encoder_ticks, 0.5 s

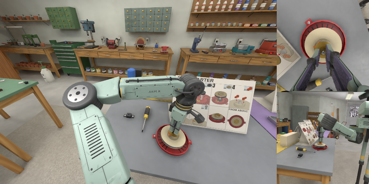R joints -56 110 73 125 -116 -92 -135, 581 -74 94, 0 0 -100, -89 47 0, 15. Torso joints 582. Base. Camera 242 23 511, 80 22 -55, 26 -97 0
1413,3295,2876,3467,732,998,515,15,582,0,0,2048

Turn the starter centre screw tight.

1400,3333,2892,3467,710,1032,199,7,581,0,0,2048
